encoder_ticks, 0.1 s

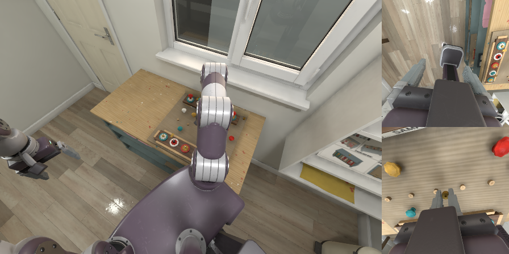R joints 47 45 33 87 0 15 25, 319 -471 81, 0 0 -100, -95 -31 0, 17. L joints -2 13 2 110 0 55 2, 415 176 395, 0 0 -100, 0 -100 0, 94. Torso joints 803. Base. Head -43 57. Camera -7 -49 885, 40 -36 -84, -68 -73 0
2587,2559,2426,3033,2047,2218,2327,17,2027,2200,2069,3296,2048,2676,2069,94,803,0,0,2048,1562,2700

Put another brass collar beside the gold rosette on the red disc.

2527,2485,2468,3125,2060,2163,2375,10,2027,2201,2068,3295,2048,2676,2069,94,803,0,0,2048,1563,2700
